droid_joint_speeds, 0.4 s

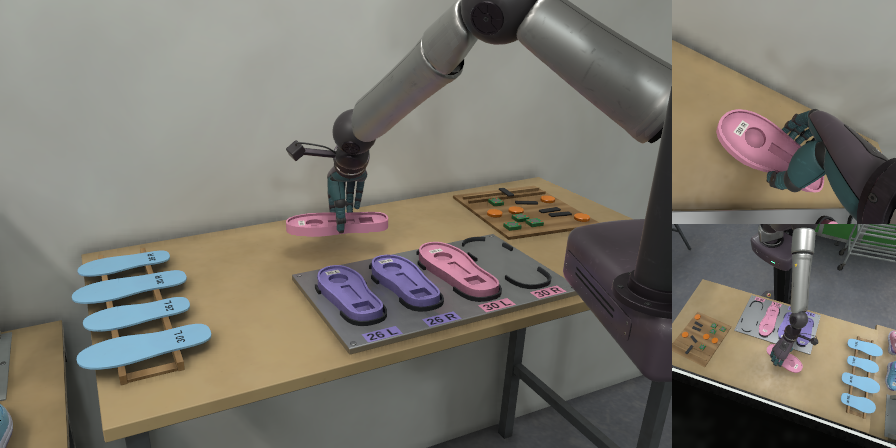R joints -64 60 -21 72 -24 27 72, 525 467 72, 0 1 -100, 100 6 0, 62, tips 15 9 124, 21 87 125, 4 85 125, -12 84 122, -27 83 109. Torso joints 750. Base. Camera -622 521 555, 92 -4 -40, -5 -100 -1

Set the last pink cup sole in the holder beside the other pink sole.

[-0.23, -0.14, -0.30, 0.50, 0.12, 0.11, 0.58, 0.52, 0.000, 0.000, 0.000, 0.000, 0.000, 0.000, 0.000, 0.000, 0.000, 0.000, -0.002, 0.000, 0.000, 0.000, 0.000, 0.000, 0.000, 0.000, 0.000]
